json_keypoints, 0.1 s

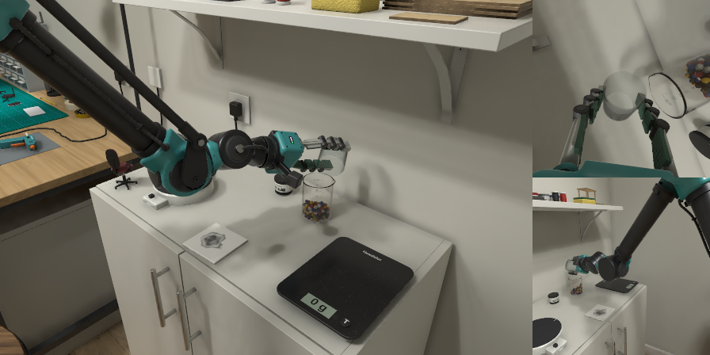R 630 -726 152, 43 -86 -27, 36 43 -83, 58. Camera -173 -559 540, 88 -2 -48, -3 -100 -1
{"arm": {"points": [578.2, -622.4, 183.5, 615.7, -742.8, 183.7, 643.7, -709.1, 119.5]}}

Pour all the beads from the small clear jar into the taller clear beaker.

{"arm": {"points": [564.4, -639.7, 194.4, 607.0, -756.8, 187.5, 611.0, -731.7, 124.1]}}
